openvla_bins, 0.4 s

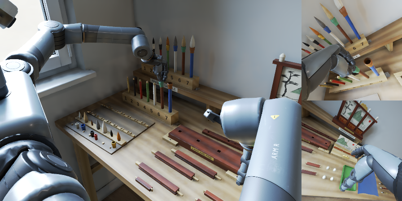R 258 165 593, 5 87 50, 87 -28 41, 96, tips 17 -13 122, 29 106 123, 6 107 125, -18 107 121. L 53 -100 1185, 12 86 50, -54 47 -69, 0, tips 18 -42 121, 24 -57 123, 6 -46 117, -13 -42 60. Base. Camera 711, -5 -87 -49

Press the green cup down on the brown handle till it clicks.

128 128 128 128 128 128 255 128 128 128 128 128 128 128 128 128 128 128 128 128 129 127 128 128 128 0 128 126 127 128 130 128 128 129 128 128 128 128 128 128 128
